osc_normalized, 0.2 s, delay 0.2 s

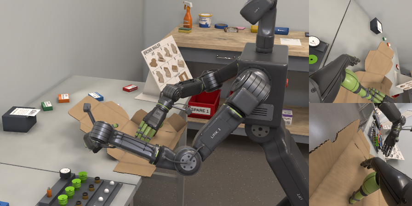R 458 7 865, 39 0 -92, 9 100 4, 96, tips 15 -14 122, 21 103 125, 4 106 126, -13 107 122, -28 104 102. L 566 242 984, -11 -97 -23, -81 -5 58, 96, tips 15 12 123, 21 -106 124, 4 -106 125, -12 -107 122, -28 -105 102. Base. Camera -28 1659 1704, 25 -90 -36, -96 -27 1

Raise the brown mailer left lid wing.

[0.000, 0.000, 0.000, 0.000, 0.000, 0.000, -0.85, 0.000, 0.000, 0.000, 0.000, 0.000, 0.000, 0.000, 0.000, 0.000, 0.000, 0.000, 0.000, 0.000, 0.000, 0.000, 0.045, 0.000, -0.006, -0.088, 0.161, 0.122, -1.00, 0.000, 0.000, 0.000, 0.000, 0.000, 0.000, 0.000, 0.000, 0.000, 0.000, 0.000, 0.000, 0.000, 0.000, 0.000, 0.000, 0.000, 0.000]
